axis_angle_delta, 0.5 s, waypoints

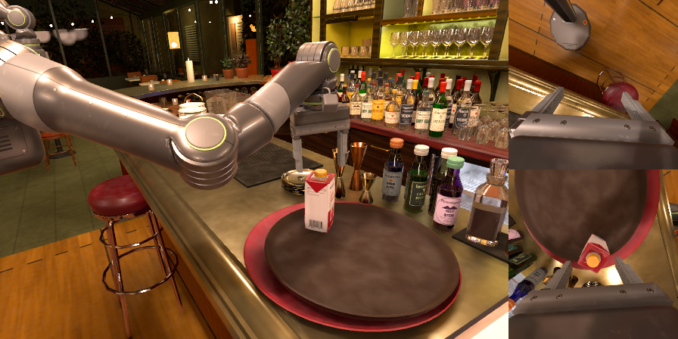R 502 -587 165, 4 -3 -100, -72 70 -5, 81. L 312 318 305, 0 0 -100, 0 100 0, 110. Camera -77 -886 414, 71 60 -37, 62 -78 -5

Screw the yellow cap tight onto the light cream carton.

right position: -2.6 2.1 5.3; rotation: -0.65 -0.76 -0.01 11.7; gripper: 11.0
left position: -0.2 0.1 0.0
